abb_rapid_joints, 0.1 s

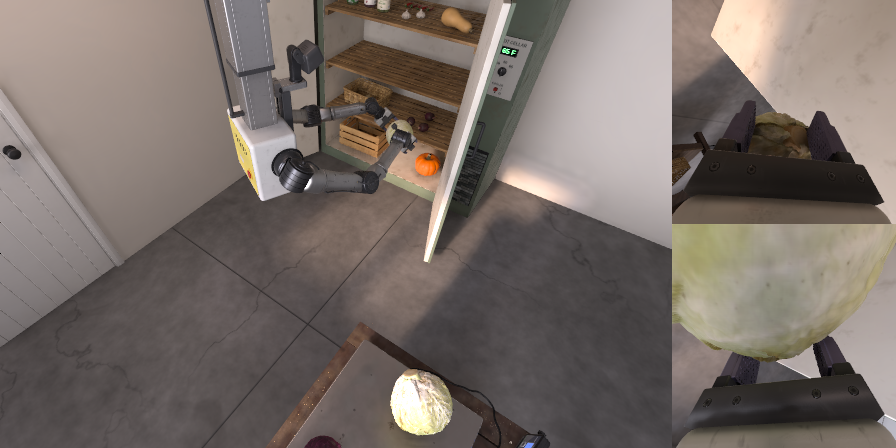R joints 56 -2 -34 54 -152 56 111, 765 3 174, 64 37 -67, 73 -1 69, 66. L joints 61 20 -46 56 -121 53 96, 782 179 182, 62 -39 -68, 72 -6 69, 65. Torso joints 347. Base. Camera -320 -1214 1295, 32 59 -74, 88 -47 1
T_ROB_R: MoveAbsJ [56.4,-2.0,-33.6,53.8,-151.8,56.2,110.6], vmax, fine, tool0;
T_ROB_R: g_MoveTo 65.6;
T_ROB_L: MoveAbsJ [61.1,20.2,-45.6,55.8,-121.2,52.7,95.9], vmax, fine, tool0;
T_ROB_L: g_MoveTo 64.6;
Set_torso [347.0];
Set_base [0.0,0.0,0.0];

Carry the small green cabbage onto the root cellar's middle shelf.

T_ROB_R: MoveAbsJ [56.9,-3.5,-33.0,52.8,-152.1,54.4,112.5], vmax, fine, tool0;
T_ROB_R: g_MoveTo 64.0;
T_ROB_L: MoveAbsJ [61.1,19.3,-45.4,56.0,-119.9,52.6,95.4], vmax, fine, tool0;
T_ROB_L: g_MoveTo 64.0;
Set_base [5.2,2.5,0.9];
